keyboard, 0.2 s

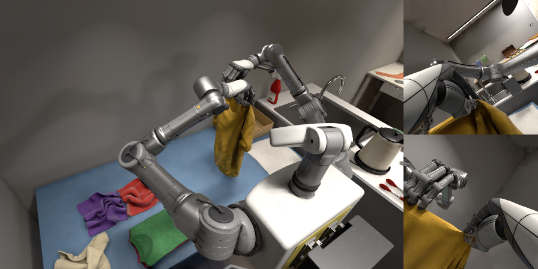R 151 543 965, -49 81 -31, -69 -58 -43, 0, tips 18 48 133, 25 62 136, 7 58 134, -11 54 131. L 223 545 840, 48 83 29, -70 56 -43, 0, tips 18 -48 132, 25 -61 135, 7 -59 135, -11 -55 131. Base. Camera 1081, 4 66 75, 100 -5 0

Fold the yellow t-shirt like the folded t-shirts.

R> d23 w20 L> d23 r1 w21 thumb 1 0 0
